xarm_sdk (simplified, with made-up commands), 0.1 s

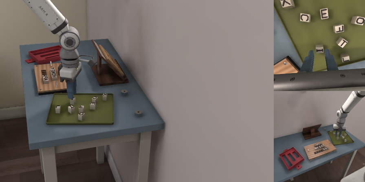R 511 -45 910, 0 0 -100, -45 -89 0, 26. Base. Camera 368 -1226 1596, 28 82 -49, 95 -30 5
arm.set_servo_cartesian([510.9, -44.8, 910.0, 179.9, 0.2, -26.8])
arm.set_gripper_position(199)
base.move(0.0, 0.0, 0.0)

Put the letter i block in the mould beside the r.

arm.set_servo_cartesian([510.0, -44.8, 905.8, 179.9, 0.1, -26.9])
